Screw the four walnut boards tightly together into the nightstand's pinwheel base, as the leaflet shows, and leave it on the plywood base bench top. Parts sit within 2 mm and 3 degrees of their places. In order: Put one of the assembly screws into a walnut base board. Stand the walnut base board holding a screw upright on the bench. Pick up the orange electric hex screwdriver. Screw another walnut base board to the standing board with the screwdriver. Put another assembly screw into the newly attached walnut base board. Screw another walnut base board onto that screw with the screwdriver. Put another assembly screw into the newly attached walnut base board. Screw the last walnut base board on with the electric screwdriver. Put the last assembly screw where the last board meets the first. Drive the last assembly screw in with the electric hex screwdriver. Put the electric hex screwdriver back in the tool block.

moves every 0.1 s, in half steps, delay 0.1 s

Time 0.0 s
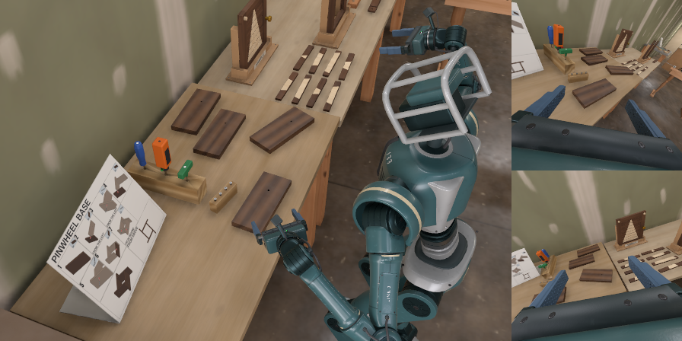C545 R607743639417533546549501587110e682789638 L511797500473533590595492531110e578821416

hold
R500496500 L500496500
R500486500e500486500 L500486500e500486500
R500470500e500472500 L500472500e502470499
R500458500e500458500 L500458500e500458500
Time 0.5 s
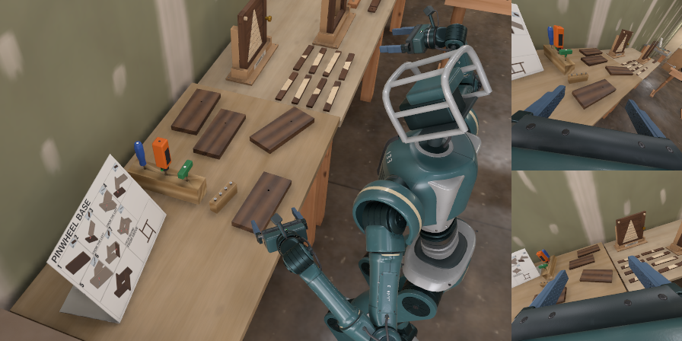C545 R607741639417533546549501587110e682788638 L511795500473533590595492531110e578820416

R500450500e504448501 L500448500e496454499
R500446500e504444501 L500446500e493452498
R500452500e503452501 L500452500e497456499
R500458500e500458500 L500458500e500458500
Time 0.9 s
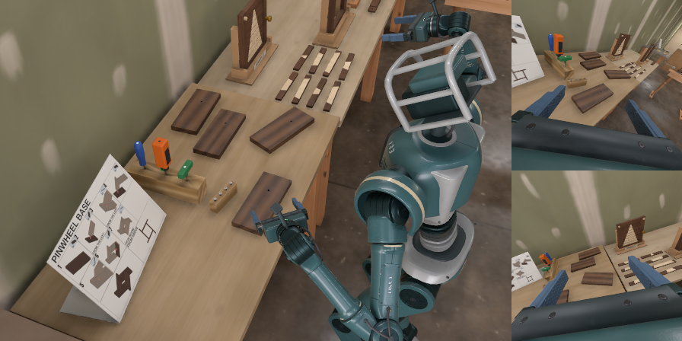C545 R607729639417533546549501587110e683775638 L511783500473533590595492531110e577808415

R500460500e498460501 L500460500e503458501
R500458500e498458501 L500458500e502458499
R500458500e500460500 L500460500e502458499
R500456500e500456500 L500458500e500458500
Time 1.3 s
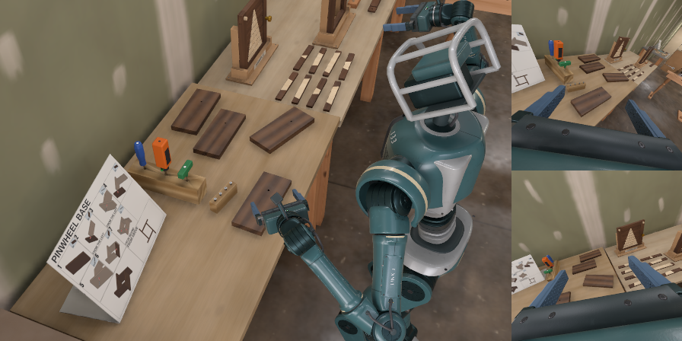C545 R607721639417533546549501587110e683768638 L511775500473533590595492531110e577802415

R500458500e500458500 L500458500e500458500
R500460500e500460500 L500458500e500460500
R500468500e497468499 L500466500e505462503
R500478500e494482500 L500478500e509470503
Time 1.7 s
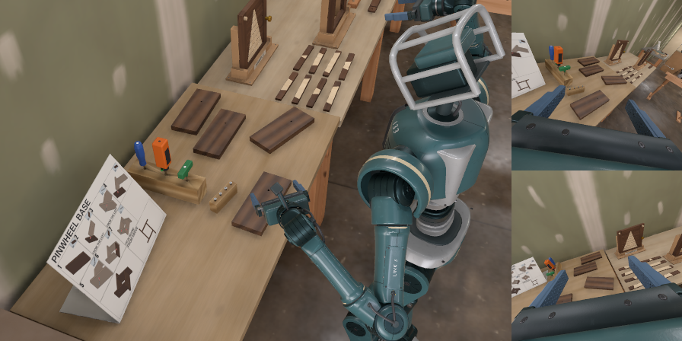C545 R607712639417533546549501587110e683759638 L511767500473533590595492531110e577793415

R500492500
L500500500
hold
hold
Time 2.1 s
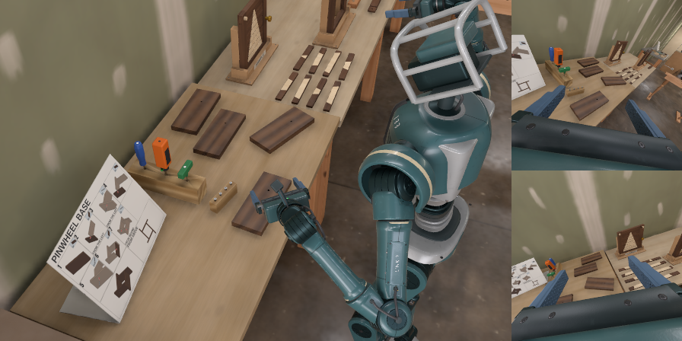C545 R607711639417533545549501587110e682757638 L511765500473533590595492531110e578789416

hold
R500500500500500500460
R500500500500500500460
R500500500500500500460
R500500500500500500460
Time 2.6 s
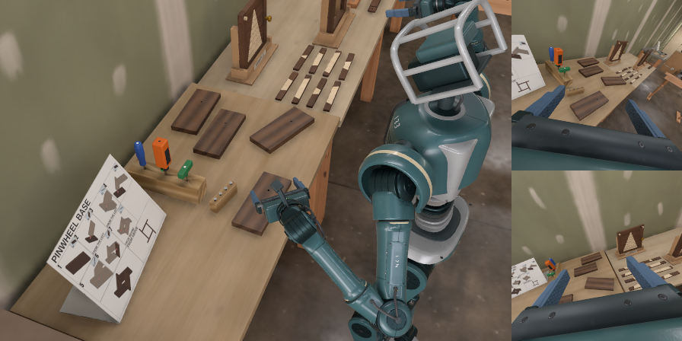C545 R607711639417533546549501587099e682757638 L511765500473533590595492531110e578789416

R500500500500500500460
R500500500500500500460
R500498500500500500460
R500498500500500500467
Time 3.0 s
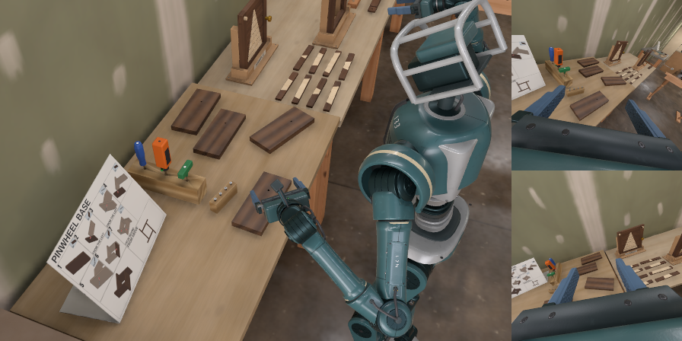C545 R607711639417533546549501587063e682757638 L511765500473533590595492531110e578789416

hold
hold
hold
hold
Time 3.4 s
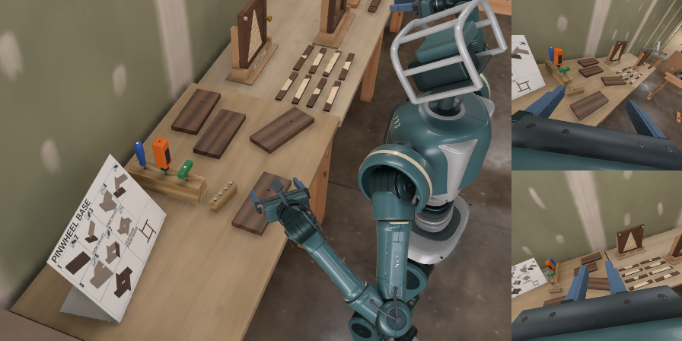C545 R607711639417533545549501587030e682757638 L511765500473533590595492531110e578789416

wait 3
R498502501
R494506502497498499500
R490508503496498499500
R487512504493496498500e492506502
R483516505491496497500e487510506
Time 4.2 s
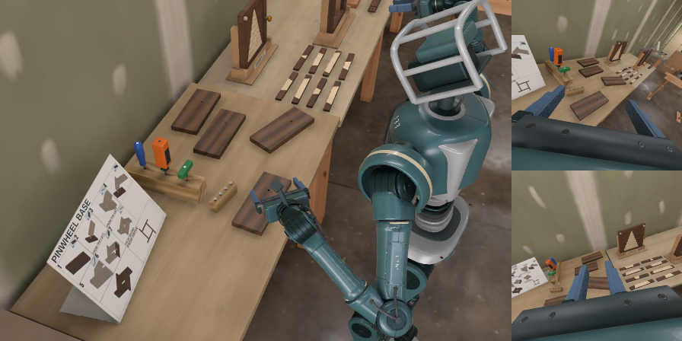C545 R605712639417534544548503588030e682757638 L511765500473533590595492531110e578789416

R479520507489494497500e486506502
R473524506488494495500e485508505
R468530506486492494500e483510505
R464534505486492494500e483514505
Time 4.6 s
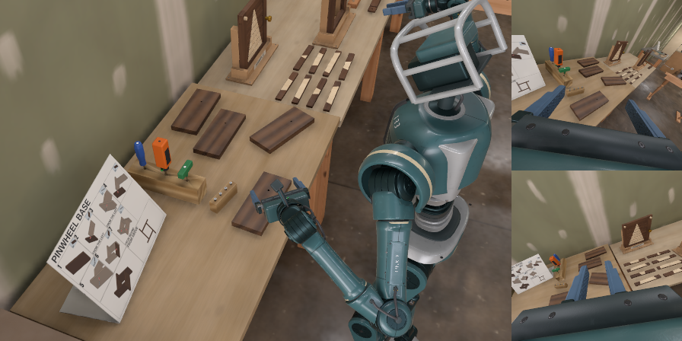C545 R600716640416541537544509589030e678759639 L511765500473533590595492531110e578789416

R459536502483492493500e479510507
R454540500483490493500e473512506
R451544497481488491500e471514507
R448550493480488490500e469514508
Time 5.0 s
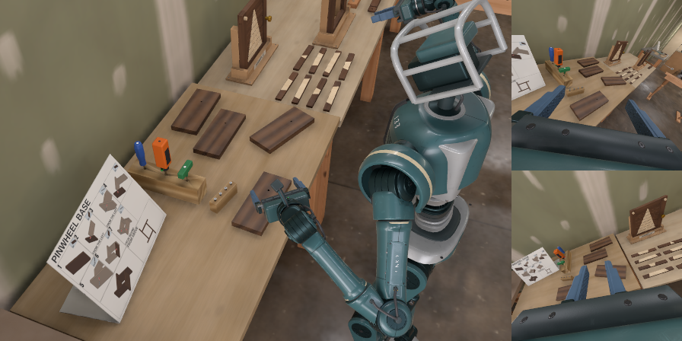C545 R591725641417549526538518591030e673762640 L511765500473533590595492531110e578789416

R445552490482488489500e464510507
R441556485481486487500e464512507
R439558479481486485500e463508508
R438562476483486485500
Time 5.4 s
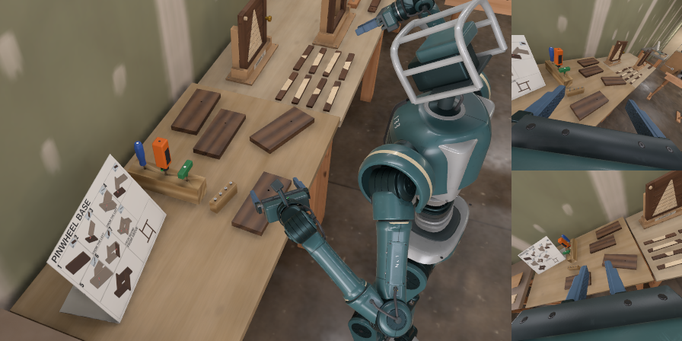C545 R579736638420559510532528591030e666764642 L511765500473533590595492531110e578789416

R437566472484484484500
R439568465486484481500e458504507
R441570460488486481500e460498506
R444572455489486478500e458498507
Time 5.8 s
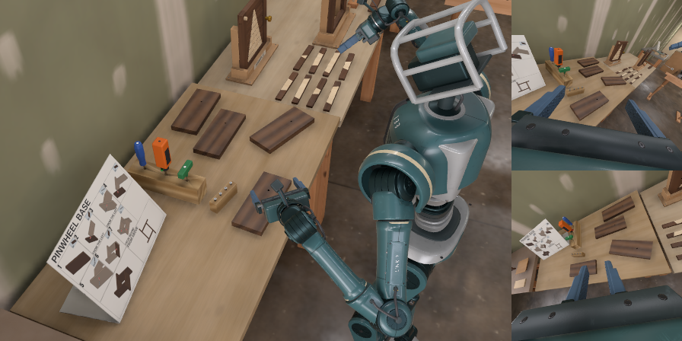C545 R566750631428570494526534590030e656765643 L511765500473533590595492531110e578789416

R448576454491486478500e456496506
R453576452493486477500e458492505
R460578452495486477500e457494503
R467578454497486476500e459492502
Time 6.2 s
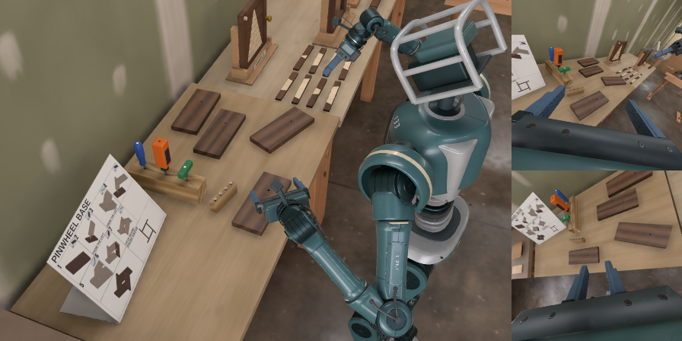C545 R556764623441579484523536591030e649764644 L511765500473533590595492531110e578789416

R471580455500488475500e454488502
R479578459503488476500e458486501
R487578464505490475500e460484500
R493574471505490477500e466484500
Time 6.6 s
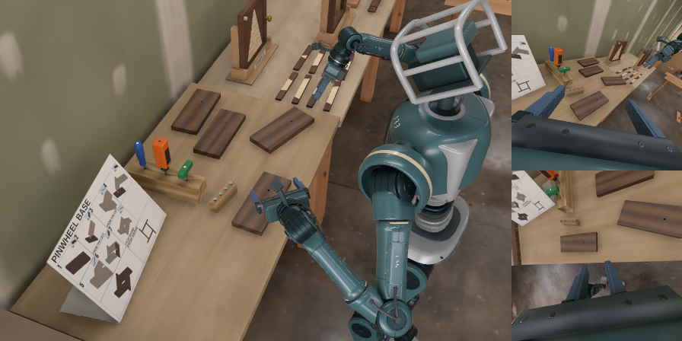C545 R550781613458588479520532593030e640762645 L511765500473533590595492531110e578789416

R497572476508492479500e464482499
R503568482510492478500e466482498
R507564487512494479500e468480498
R509560495511494482500e472478498
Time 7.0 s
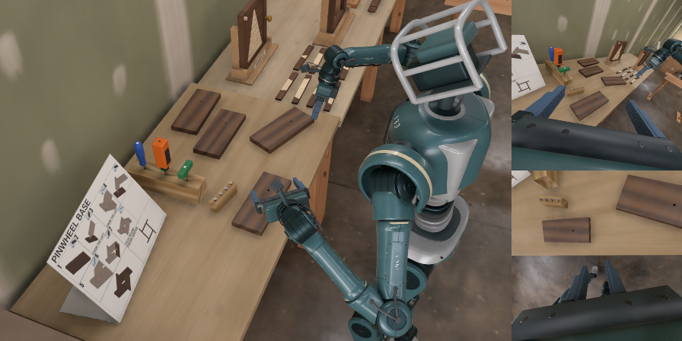C545 R549797608475595482519523595030e632758644 L511765500473533590595492531110e578789416

R510556499511496482500e474482498
R514550504512496484500e476484497
R513542507512496486500e478484496
R514538510510498486500e482484497
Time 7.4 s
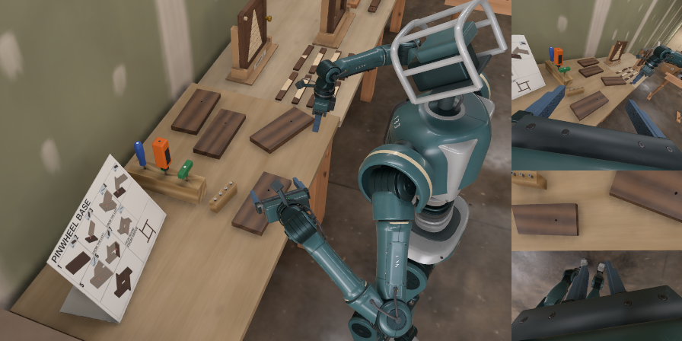C545 R551809607488599489518513598030e627754644 L511765500473533590595492531110e578789416

R514532510509498489500e484488497
R512526511510498491500e487488498
R509520510508498493500e487488498
R507514508505500494500e491490499
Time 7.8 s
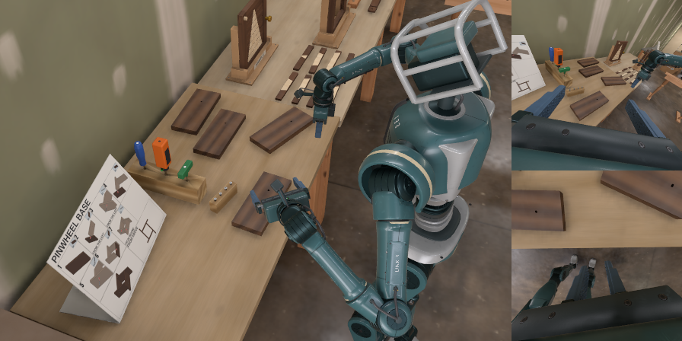C545 R554816609497600497517504599030e623752643 L511765500473533590595492531110e578789416

R506510505503500497500
R503506503
R503504501501500497500
hold
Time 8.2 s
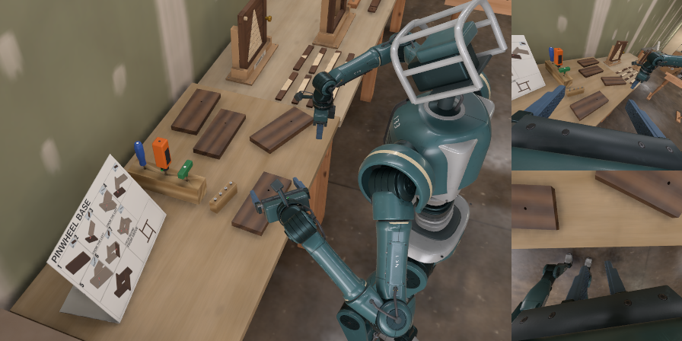C545 R555819611499600500516500599030e622750643 L511765500473533590595492531110e578789416

hold
hold
B503504503
B507510508
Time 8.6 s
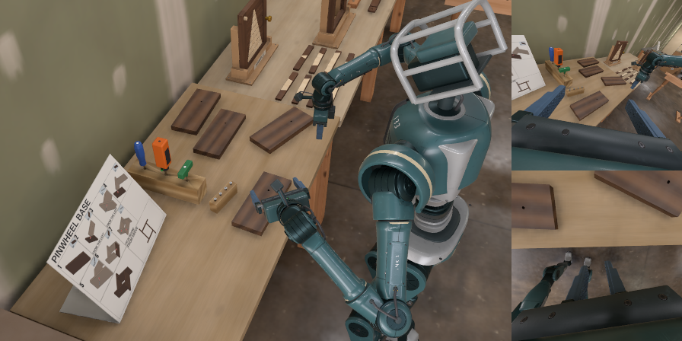C545 R555819611500600500517500599030e622750643 L511765500473533590595492531110e578789416

B511517513
B515522518
B519527522
B522532525
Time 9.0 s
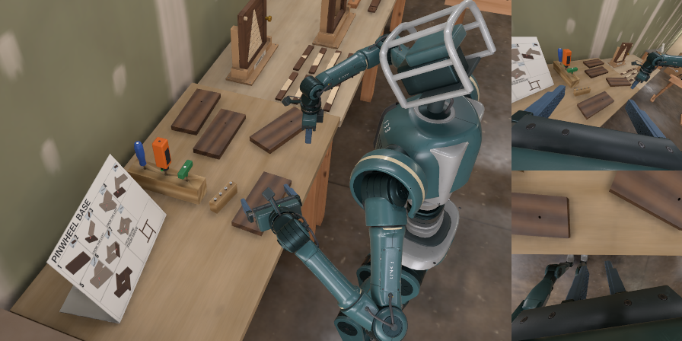C545 R543819604500600500512500599030e611750640 L503765491469533589593492535110e575789411

B524535528
B525537529
B524536529
B523535528
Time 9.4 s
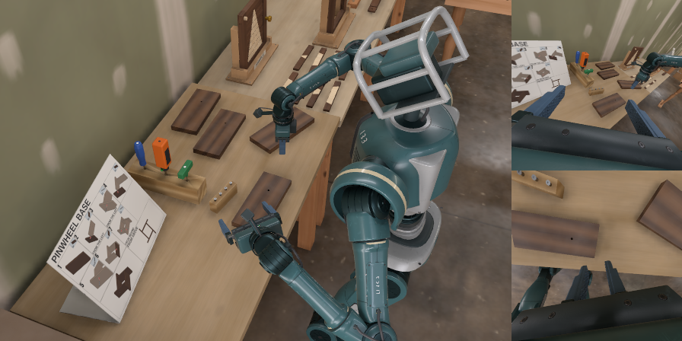C545 R516819588500600500503500600030e578750629 L487765472461533586590492543110e565789398

B522532526
B520529523
R500500500 B516524519
B512518515
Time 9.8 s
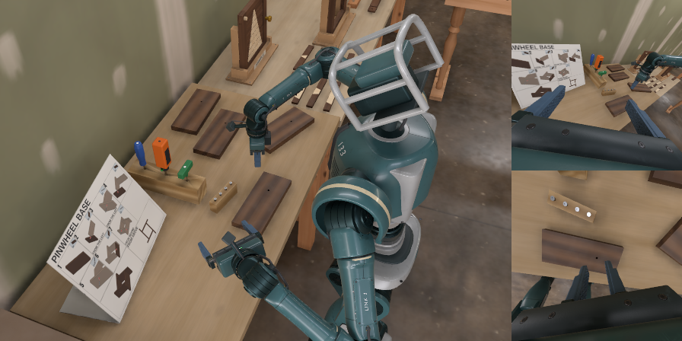C545 R499819576501600500497500600030e560750622 L477765458456533583587492549110e561789391

B508512510
B504506505
hold
hold
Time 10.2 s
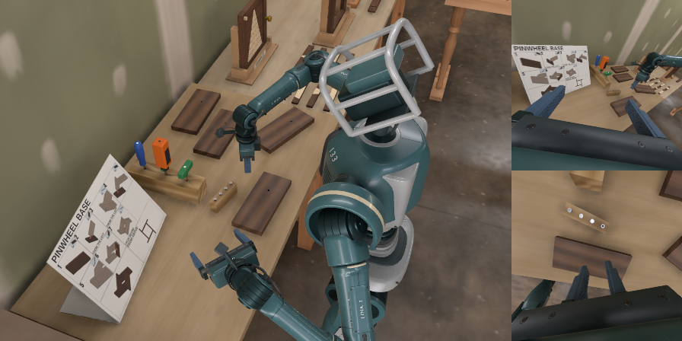C545 R492819571501600500494500600030e550750617 L474765453454533582586492551110e558789386

hold
hold
hold
hold
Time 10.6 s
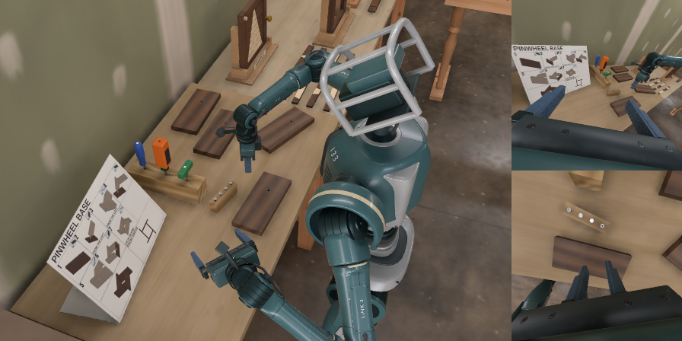C545 R493819571500600500494500600030e550750617 L474765453454533582586492551110e558789386

hold
R487510506
R473522513
R460534519
R451542524
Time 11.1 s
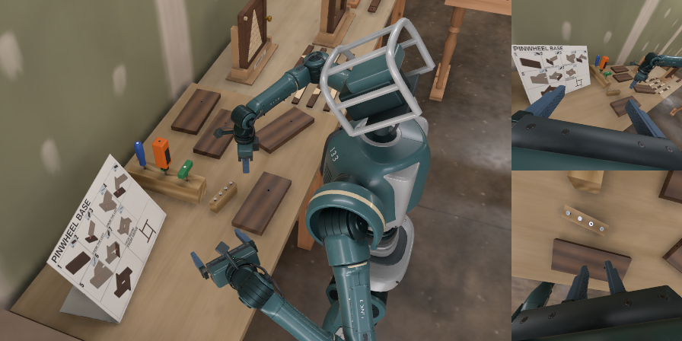C545 R489822573501600500494500600030e548752615 L474765453454533582586492551110e558789386

R447546525
R447544525
R454536521
R467526517
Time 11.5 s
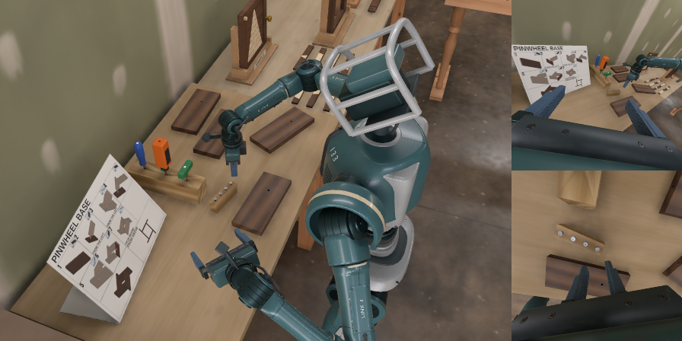C545 R478831578501600500494500600030e542757610 L474765453454533582586492551110e558789386

R482514510
hold
hold
R500500500
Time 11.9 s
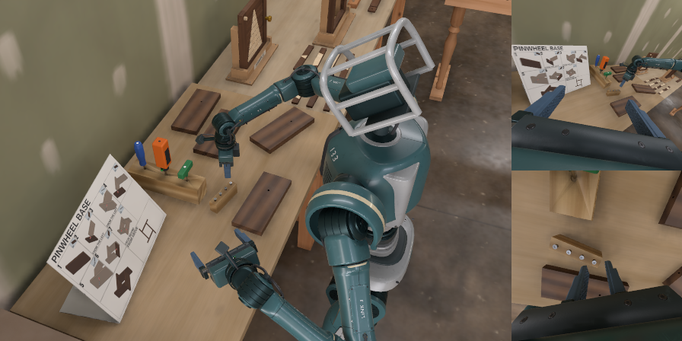C545 R474834580500600500494500600030e541758608 L474765453454533582586492551110e558789386

hold
hold
hold
R502516493500500500490
R503534491
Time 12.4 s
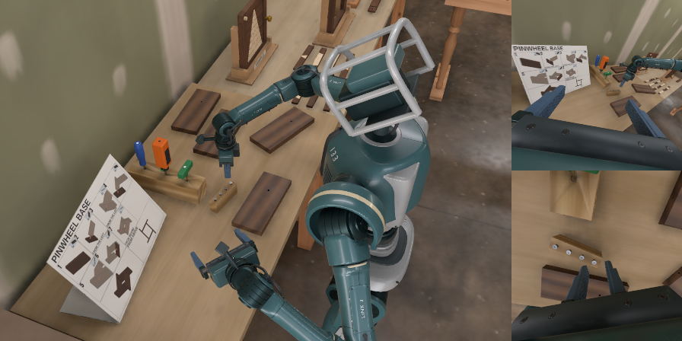C545 R474834580500600500494500600030e541758608 L474765453454533582586492551110e558789386

R503542491
R501536496
R501526497
R500518500
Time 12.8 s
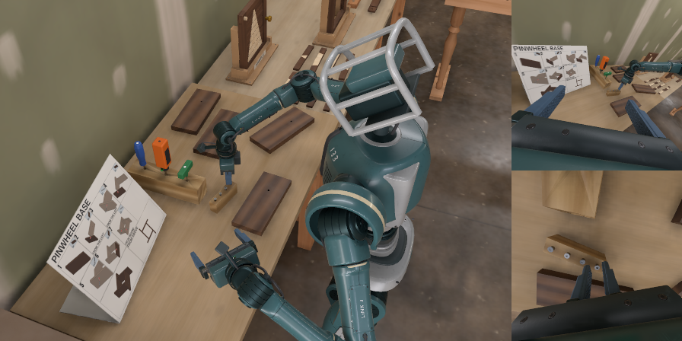C545 R475842578500600500494500600020e540762606 L474765453454533582586492551110e558789386

R500516500
R500514500
R499508498
hold
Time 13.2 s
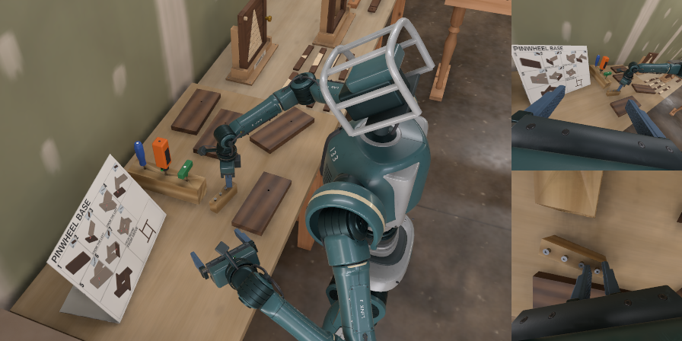C545 R475845578500600500494500600020e540764605 L474765453454533582586492551110e558789386

R500500500
hold
R501500502500500500480
hold
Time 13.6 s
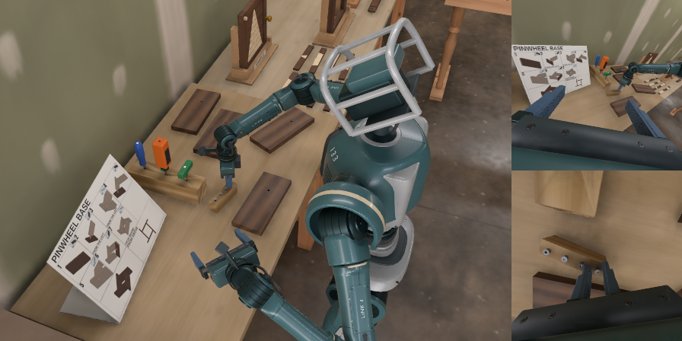C545 R475845578500600500494500600018e540764605 L474765453454533582586492551110e558789386

R500500500
hold
hold
hold
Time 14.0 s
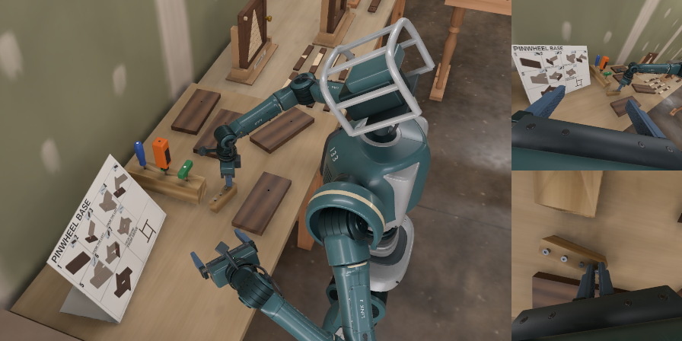C545 R475845578500600500494500600008e540764605 L474765453454533582586492551110e558789386

hold
hold
Le504490492
Le509476482
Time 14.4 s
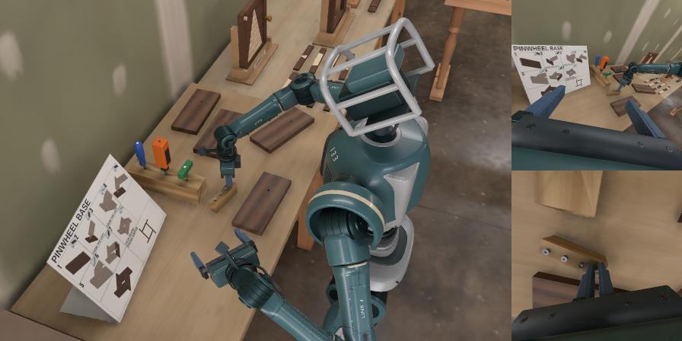C545 R475845578500600500494500600008e540764605 L474765453454533582586492551110e559788385

Le512468477
Le511472482
Re508522498
Re515540495
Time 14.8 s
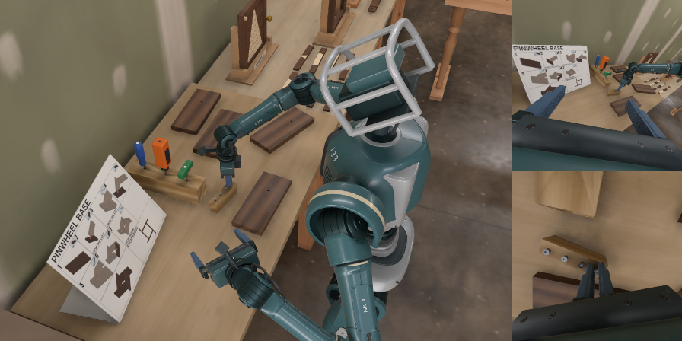C545 R475845578500600500494500600008e541765605 L474765453454533582586492551110e561783382

Re518548492
Re520548490
Re519548486
Re515546483
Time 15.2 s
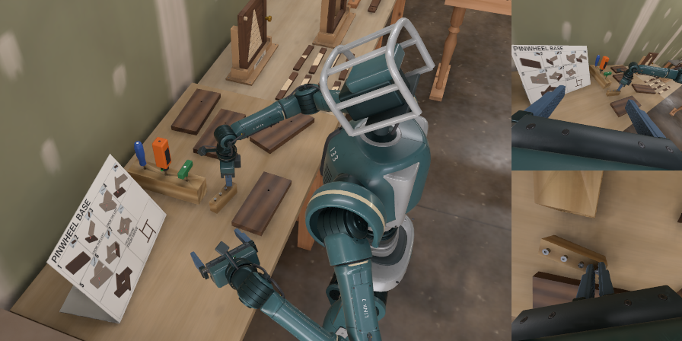C545 R475845578500600500494500600008e544775603 L474765453454533582586492551110e561783382

Re514546479
Re513544475
R502502499e512544471
Re511542469
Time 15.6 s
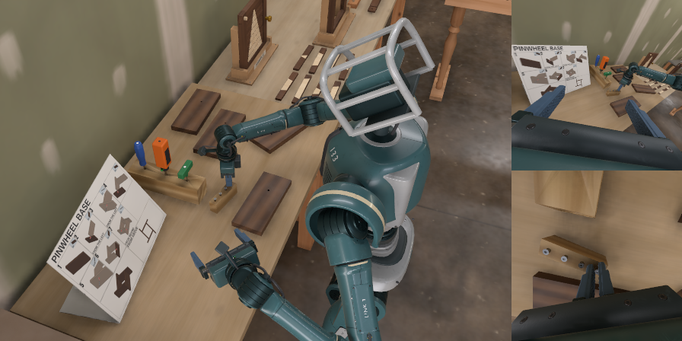C545 R475845578500600500494500600008e547785598 L474765453454533582586492551110e561783382

Re510540465
Re507538462
Re505534463
R502492499 L499492509507502502500
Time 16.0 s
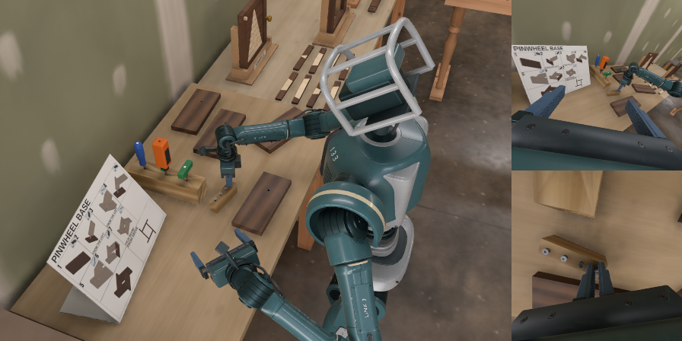C545 R475845578500600500494500600008e549793590 L474765453454533582586492551110e561783382

R502478499 L496484522514506504500
R498458501e492478521 L492474536521510508500
R498444501e490466535 L490466543528510508500
R504438511498498507500e509472543 L489460545532510509500
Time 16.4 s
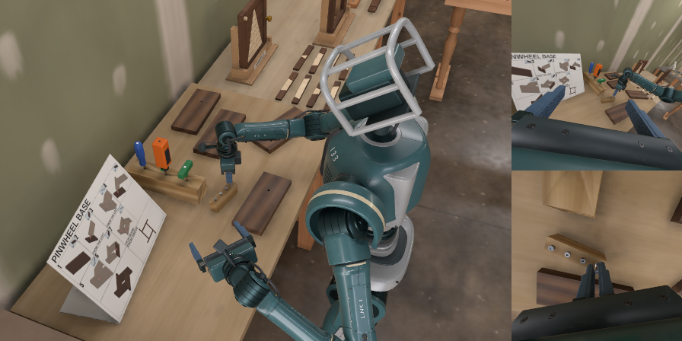C545 R475839578500600500494500600008e549792592 L473761458457522588588490546110e558785383

R515442527495496516500 L489458545535512510500
R525452538491496526500 L489454545534510508500
R530462541491494530500 L487454544535508506500
R535468537492494534500 L484456543537508505500
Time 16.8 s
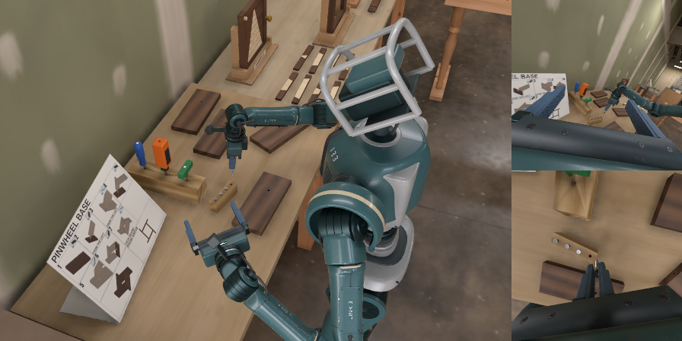C545 R480826585483598495491503600008e561788605 L470751469465494593593484534110e548793389

R539470532492494534500 L483458541537506503500e461532535
R542472527492494534500 L479458540537504499500e461522529
R542474520492494534500 L475460539537502497500
R545476515492492536500 L469468541536500493500
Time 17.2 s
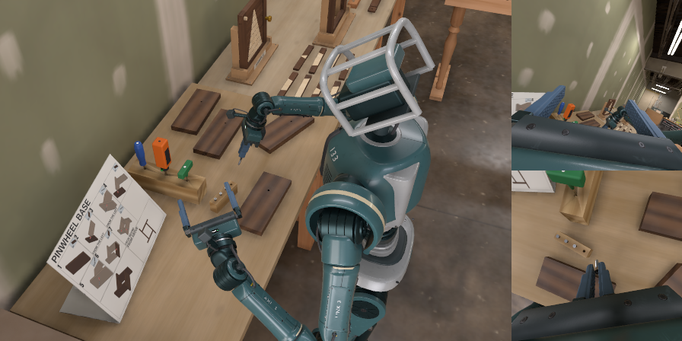C545 R487821590462592489486506599008e577788611 L466743477468472590594478526110e541798394

R548478512491492537500 L464474545534498489500
R550478507490494535500e616480508 L457484551530496482500
R553478502492494534500e613474500 L451498557526494477500
R553480496494494533500e608460497 L451516564519492473500
